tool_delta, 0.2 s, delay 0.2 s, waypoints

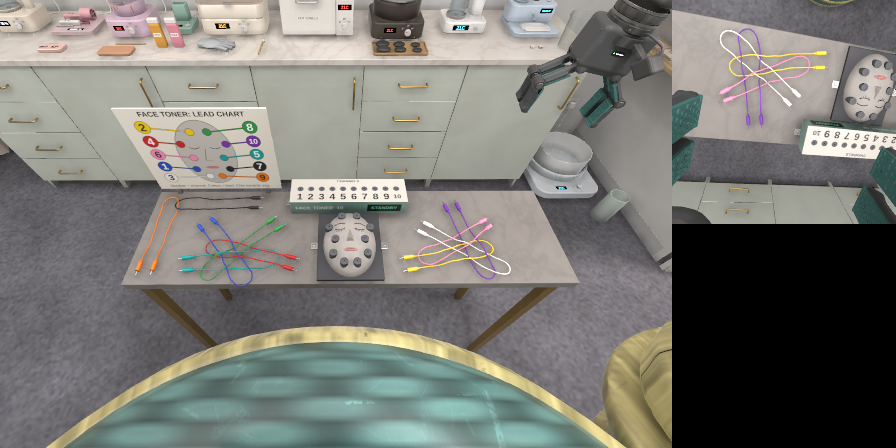R 387 333 499, -16 99 5, -98 -16 12, 112. Base. Camera 808, 0 80 60, 100 0 0

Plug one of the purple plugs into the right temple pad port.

R485557593470497531501 B500500501
